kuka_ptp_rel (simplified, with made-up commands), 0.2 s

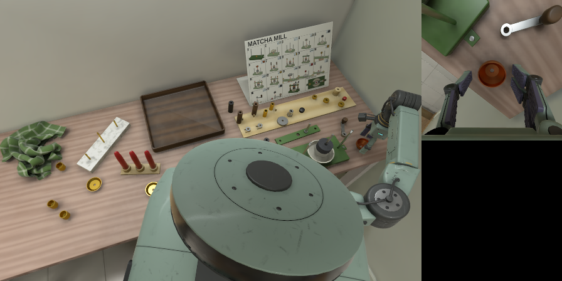R joints 89 103 -92 76 -77 92 -85, 609 -467 39, 0 0 -100, 95 -32 0, 72. Torso joints 613. Base. Camera 10 53 941, 50 8 -86, 14 -99 -1

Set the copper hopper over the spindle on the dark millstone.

PTP_REL {A1 0.02, A2 -0.40, A3 -0.31, A4 0.22, A5 -0.32, A6 -0.44, A7 0.13}
